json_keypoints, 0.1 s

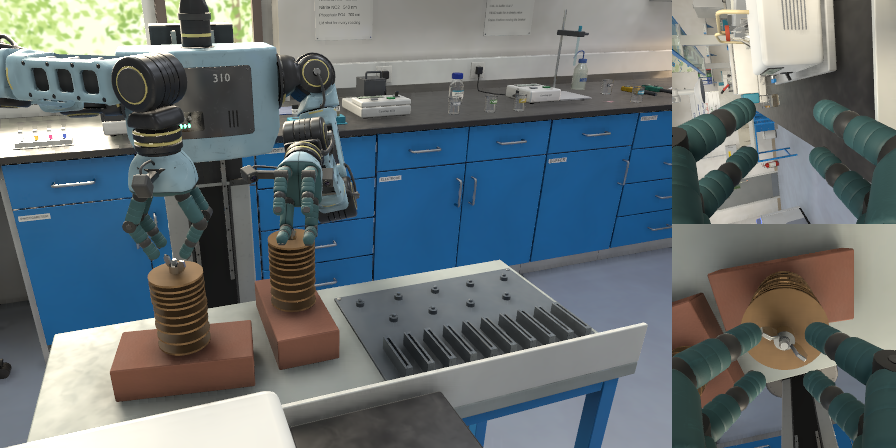R 543 -96 215, 0 0 -100, -29 -96 0, 26, tips 19 -22 131, 19 21 131, -19 21 131, -19 -21 131. L 604 64 252, 90 -33 -28, -26 9 -96, 35, tips 18 26 131, 19 -26 131, -19 -26 131, -19 26 131. Base. Camera 1255 -88 534, -87 28 -39, 31 95 0
{"right": {"points": [543.3, -96.2, 335.4, 549.8, -73.8, 215.4, 536.3, -118.2, 215.4], "thumb": [18.8, -21.6, 130.7], "index": [18.6, 21.0, 131.2], "middle": [-18.6, 21.4, 131.2], "ring": [-18.6, -20.9, 131.0]}, "left": {"points": [495.5, 103.3, 284.9, 596.7, 66.8, 224.9, 611.2, 61.7, 278.2], "thumb": [18.1, 26.0, 130.7], "index": [18.6, -25.6, 131.1], "middle": [-18.6, -25.9, 131.1], "ring": [-18.6, 26.0, 131.2]}, "base": [0.0, 0.0, 0.000]}

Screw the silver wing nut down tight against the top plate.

{"right": {"points": [542.3, -96.5, 335.8, 535.3, -74.5, 215.8, 550.5, -118.5, 215.8], "thumb": [18.6, -21.7, 130.7], "index": [18.6, 21.1, 131.1], "middle": [-18.6, 21.3, 131.3]}, "left": {"points": [495.3, 103.3, 285.0, 596.4, 66.8, 224.8, 611.1, 61.6, 278.6], "index": [18.6, -25.7, 131.2], "middle": [-18.6, -26.0, 131.0], "ring": [-18.6, 25.7, 131.2]}, "base": [0.1, 0.0, 0.000]}
